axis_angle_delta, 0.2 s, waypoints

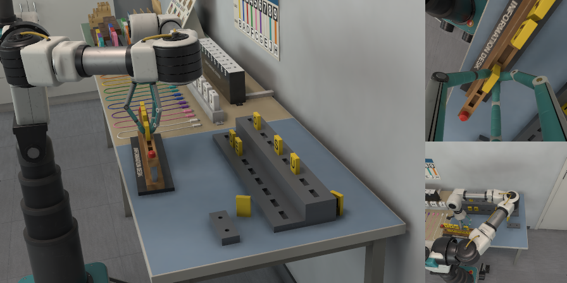R 329 -67 129, -5 -6 -100, 100 -4 -5, 6, tips 0 -16 199, 3 3 198, -6 3 198. Base. Camera 140 -1666 813, 21 89 -42, 97 -25 -6

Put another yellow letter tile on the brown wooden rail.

position: 0.0 0.0 0.0; rotation: -0.97 0.23 0.01 0.4; gripper: 0.5; thumb: 0.0 -0.1 0.0; index: 0.1 0.0 0.1; middle: 0.0 0.0 0.0
base: 0.0 0.0 0.0
